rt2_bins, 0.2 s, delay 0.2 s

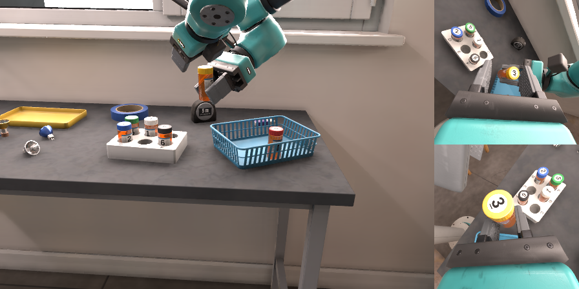R 743 8 151, -5 83 -56, 100 6 1, 31. L 726 55 238, 80 -20 -57, 6 -91 41, 54. Camera 111 393 335, 77 -50 -38, -54 -84 2

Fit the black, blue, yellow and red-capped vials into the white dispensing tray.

0 128 128 128 128 128 128 199 128 128 128 128 128 128 110
